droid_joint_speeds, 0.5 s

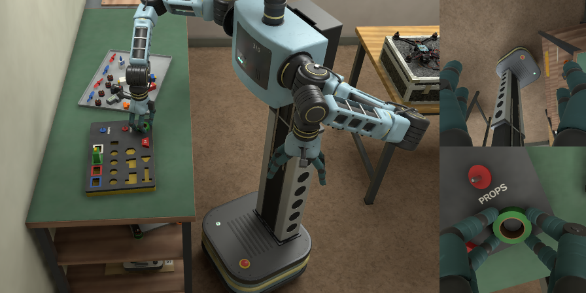R joints 88 54 -117 110 -102 64 19, 415 -226 894, 0 0 -100, -77 -64 0, 30, tips 19 -24 131, 19 22 131, -19 23 131, -19 -24 131. L joints 98 118 -68 135 -71 113 -17, 235 422 1173, 0 0 -100, 80 -60 0, 112, tips 19 66 131, 19 -66 131, -19 -66 131, -19 66 131. Torso joints 784. Base. Camera 821 1028 2046, -36 -62 -70, -88 48 3

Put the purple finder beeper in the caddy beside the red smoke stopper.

[0.09, 0.18, 0.03, 0.04, 0.11, 0.09, -0.22, 0.65, 0.000, -0.011, 0.001, 0.000, 0.012, 0.000, 0.000, 0.012, 0.000, 0.000, -0.012, 0.001, 0.00, 0.00, 0.00, 0.00, 0.00, 0.00, 0.00, 0.00, 0.000, 0.000, 0.000, 0.000, 0.000, 0.000, 0.000, 0.000, 0.000, 0.000, 0.000, 0.000, 0.000, 0.000, 0.000, 0.000]
